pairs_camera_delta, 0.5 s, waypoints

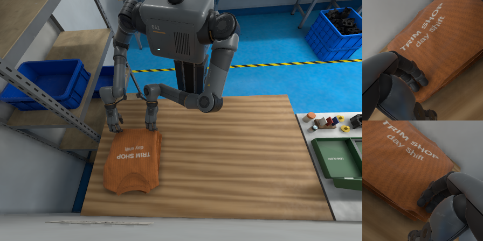R -379 35 1028, 9 51 85, 1 86 -52, 42, tips 17 18 124, 26 76 125, 6 76 125, -15 76 121. L -178 23 1015, 7 51 86, 12 -86 50, 43, tips 16 -18 124, 26 -76 125, 6 -77 125, -15 -77 121. Base. Camera 957, -8 -48 -87

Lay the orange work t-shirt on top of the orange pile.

R: position x=-3 y=-27 z=-24 rotation rx=+2.7 ry=-0.2 rz=-0.3 grip=+2 thumb thumb_x=+0 thumb_y=-1 thumb_z=+0 index index_x=+0 index_y=+0 index_z=+0 middle middle_x=+0 middle_y=+0 middle_z=+0 ring ring_x=+0 ring_y=+0 ring_z=+0 | L: position x=-1 y=-26 z=-25 rotation rx=+2.3 ry=+0.1 rz=-0.3 grip=+1 thumb thumb_x=+0 thumb_y=+1 thumb_z=+0 index index_x=+0 index_y=-1 index_z=+0 middle middle_x=+0 middle_y=+0 middle_z=+0 ring ring_x=+0 ring_y=+0 ring_z=+0 | base forward=+0 left=+0 turn_left=+0.0
